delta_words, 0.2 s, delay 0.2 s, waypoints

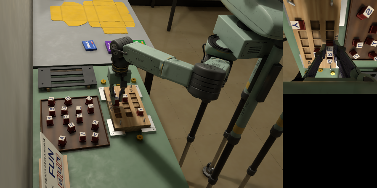R 6 802 929, 0 100 0, -96 0 -27, 20. Base. Camera 879, 9 63 77, 99 -14 0

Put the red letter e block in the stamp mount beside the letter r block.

R down 7 away 1 tipaway 0 close 10 B500500500
